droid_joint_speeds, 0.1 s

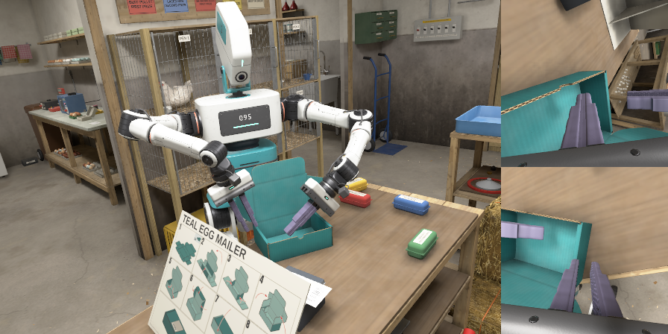R joints 110 34 -118 89 -59 61 41, 513 -115 123, 0 31 -95, 4 -95 -31, 20. L joints 83 33 -99 77 -43 45 19, 544 1 89, 3 -79 -61, 2 -61 79, 0. Torso joints 397. Base. Camera 1477 -338 671, -91 23 -34, 28 95 -10

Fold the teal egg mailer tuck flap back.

[-0.29, 1.07, 0.33, 0.71, -0.16, -0.71, -1.38, 0.69, 0.17, 0.45, 0.09, 0.18, 0.06, 0.35, -0.05, 1.00, 0.001, 0.000, 0.000, 0.00]
